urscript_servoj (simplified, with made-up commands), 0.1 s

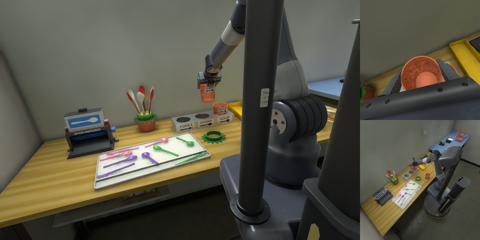R joints -18 30 95 -76 13 84, 631 129 228, 79 1 -61, 4 -100 3, 81. Torso joints 468. Base. Camera -375 298 468, 92 0 -39, -4 -99 -9
servoj([-0.3074, 0.5316, 1.6647, -1.3318, 0.2343, 1.4747])
rq_move(68)
set_torso([0.468])
set_base([0.000, 0.000, 0.0000])

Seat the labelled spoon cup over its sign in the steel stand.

servoj([-0.3765, 0.6338, 1.6412, -1.6074, 0.3014, 1.8358])
rq_move(75)
set_base([0.000, 0.000, 0.0001])
